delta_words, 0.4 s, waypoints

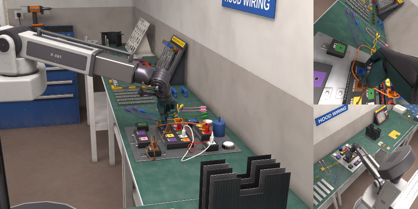R 34 618 1571, 7 99 -10, 19 8 98, 14, tips 16 25 121, 15 69 123, 6 38 90, -8 31 76, -18 32 68. Base. Camera 678, 0 33 95, 100 0 0

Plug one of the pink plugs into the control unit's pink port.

R up 28 close 1t500500500i500501500m500499498r500500501l501501503 B500500500
